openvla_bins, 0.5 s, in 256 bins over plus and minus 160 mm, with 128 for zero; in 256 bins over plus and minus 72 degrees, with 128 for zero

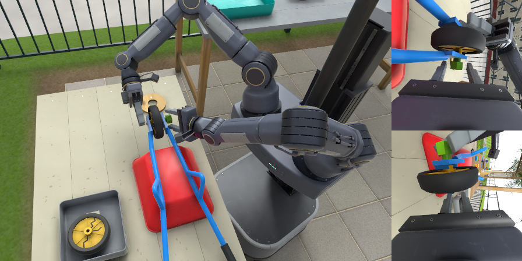R -188 -33 1044, 28 94 -19, 20 -25 -95, 21. L -90 -42 1075, -69 -20 70, -12 -92 -38, 49. Base. Camera 1652, 6 -63 -78

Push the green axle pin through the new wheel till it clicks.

131 71 79 128 135 136 100 165 130 91 128 128 128 161 128 128 128
